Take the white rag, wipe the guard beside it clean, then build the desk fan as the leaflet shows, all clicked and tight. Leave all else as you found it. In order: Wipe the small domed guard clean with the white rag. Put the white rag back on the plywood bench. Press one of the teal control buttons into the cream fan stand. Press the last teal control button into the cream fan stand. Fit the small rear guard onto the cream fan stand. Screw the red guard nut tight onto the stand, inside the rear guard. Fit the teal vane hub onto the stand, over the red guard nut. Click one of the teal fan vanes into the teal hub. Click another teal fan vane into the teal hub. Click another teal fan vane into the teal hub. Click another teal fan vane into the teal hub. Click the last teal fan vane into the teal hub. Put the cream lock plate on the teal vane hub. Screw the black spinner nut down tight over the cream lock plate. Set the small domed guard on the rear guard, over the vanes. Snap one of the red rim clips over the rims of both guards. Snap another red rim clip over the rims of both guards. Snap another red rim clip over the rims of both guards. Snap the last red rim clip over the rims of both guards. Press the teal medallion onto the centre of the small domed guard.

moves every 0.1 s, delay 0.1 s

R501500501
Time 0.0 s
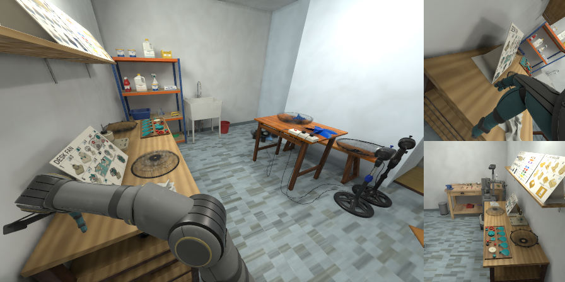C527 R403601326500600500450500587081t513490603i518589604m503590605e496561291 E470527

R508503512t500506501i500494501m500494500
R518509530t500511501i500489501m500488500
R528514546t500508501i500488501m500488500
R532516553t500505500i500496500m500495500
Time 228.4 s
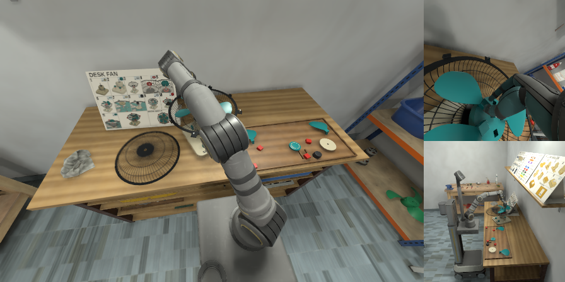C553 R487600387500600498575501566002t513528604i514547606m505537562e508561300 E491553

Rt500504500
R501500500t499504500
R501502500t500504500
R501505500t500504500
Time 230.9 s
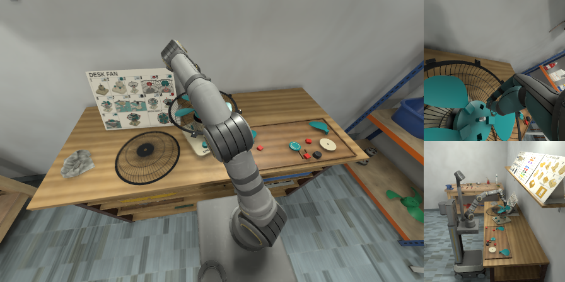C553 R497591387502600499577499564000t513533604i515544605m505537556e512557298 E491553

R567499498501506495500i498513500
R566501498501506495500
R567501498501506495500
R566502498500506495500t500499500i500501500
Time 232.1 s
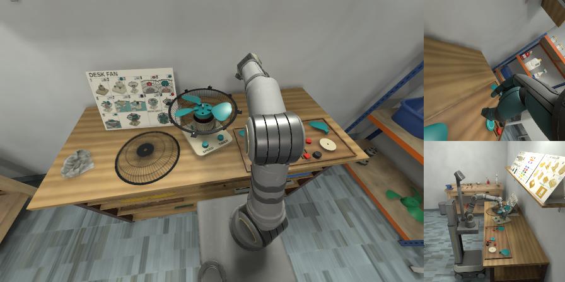C553 R567600384519598498588484545017t513519605i513560605m505537562e528551293 E491553

R562523499500506496500
R562523498500506495500
R562523498500506495500
R561523498500506495500
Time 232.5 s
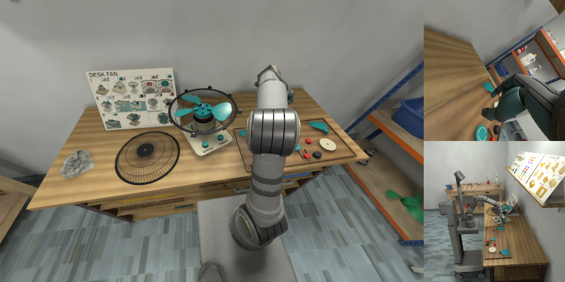C553 R590608383524597496590480538017t513519605i513560605m505537562e530554301 E491553

R561523499500506495500
R561522499500506495500
R562522499500506495500
R562523499500506496500
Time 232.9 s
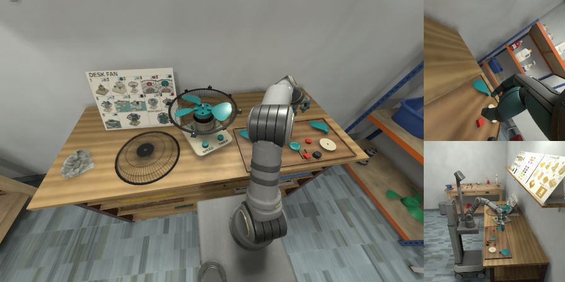C553 R612616382529596493592475531017t513519605i513560605m505537562e536561311 E491553

R561523499500506496500
R561523499500505495500
R561523499500505495500
R561523499500506495500
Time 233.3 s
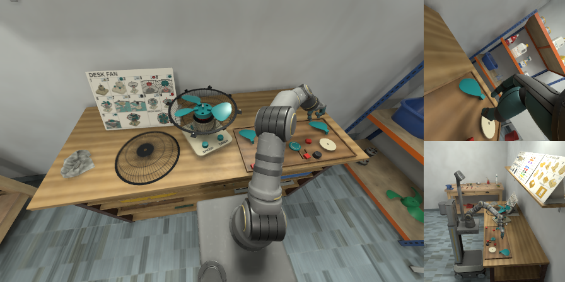C553 R634625381533594490592470524017t513519605i513560605m505537562e546571320 E491553

R559522500500506496500
R545517500500504496500
R529511500500502497500
R513505501
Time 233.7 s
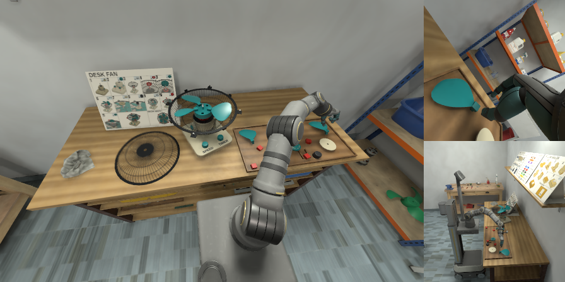C553 R654632380536592487592466518017t513519605i513560605m505537562e558584324 E491553

R506502501
hold
hold
hold
